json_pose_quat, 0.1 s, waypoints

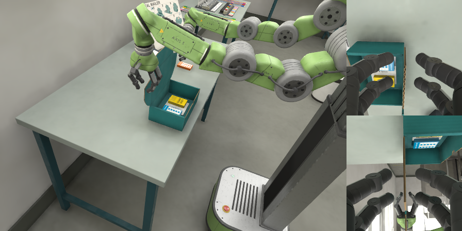R 661 -111 990, -1 85 -53, -100 0 1, 29, tips 19 -23 146, 18 22 147, -18 22 147, -18 -23 146. L 659 256 1022, -1 -17 -98, 100 1 -1, 27, tips 18 22 147, 18 -21 147, -18 -23 146, -18 22 146. Base. Camera 366 921 1506, 18 -74 -65, -93 -35 13
{"right": {"position": [0.661, -0.111, 0.990], "rotation": [0.339, -0.617, 0.620, 0.346], "gripper": 0.029, "thumb": [0.019, -0.023, 0.146], "index": [0.018, 0.022, 0.147], "middle": [-0.018, 0.022, 0.147], "ring": [-0.018, -0.023, 0.146]}, "left": {"position": [0.659, 0.256, 1.022], "rotation": [0.059, 0.702, 0.706, -0.065], "gripper": 0.027, "thumb": [0.018, 0.022, 0.147], "index": [0.018, -0.021, 0.147], "middle": [-0.018, -0.023, 0.146], "ring": [-0.018, 0.022, 0.146]}, "base": [0.000, 0.000, 0.000]}

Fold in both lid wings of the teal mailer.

{"right": {"position": [0.662, -0.094, 0.974], "rotation": [0.340, -0.617, 0.620, 0.345], "gripper": 0.021, "thumb": [0.019, -0.019, 0.146], "index": [0.018, 0.017, 0.147], "middle": [-0.018, 0.017, 0.147], "ring": [-0.018, -0.018, 0.146]}, "left": {"position": [0.660, 0.241, 1.006], "gripper": 0.018, "thumb": [0.018, 0.017, 0.147], "index": [0.018, -0.016, 0.147], "middle": [-0.018, -0.019, 0.146], "ring": [-0.018, 0.017, 0.146]}}
